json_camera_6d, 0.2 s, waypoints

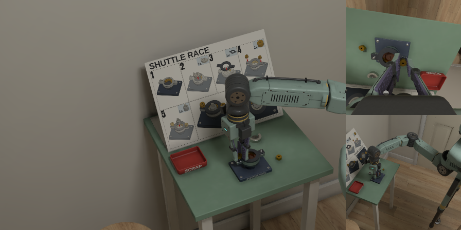R 199 117 1738, 9 76 64, -89 36 -30, 15. Base. Camera 1304, -9 -76 -64
{"arm": {"position": [0.199, 0.117, 1.738], "rotation": [0.456, 0.543, -0.705, -0.885, 0.358, -0.297], "gripper": 0.015}, "base": [0.000, 0.000, 0.000]}

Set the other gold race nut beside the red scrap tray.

{"arm": {"position": [0.199, 0.115, 1.736], "rotation": [0.713, 0.402, -0.574, -0.695, 0.511, -0.506], "gripper": 0.007}, "base": [0.000, 0.000, 0.000]}
